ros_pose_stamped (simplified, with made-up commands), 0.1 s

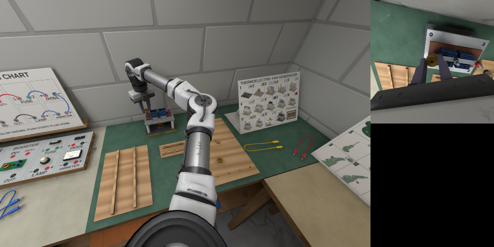R 860 107 140, -1 -1 -100, 50 -87 0, 25. Base. Camera 252 -13 590, 72 -11 -69, -15 -99 0
pose: {position: {x: 0.8595, y: 0.1071, z: 0.1397}, orientation: {x: 0.966, y: 0.258, z: -0.005, w: 0.003}}
gripper: {position: 0.0252}
base: {forward: 0.0000, left: 0.0000, turn_left: 0.000}

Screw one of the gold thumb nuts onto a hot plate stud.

pose: {position: {x: 0.8594, y: 0.1072, z: 0.1398}, orientation: {x: 0.978, y: 0.207, z: -0.005, w: 0.002}}
gripper: {position: 0.0212}
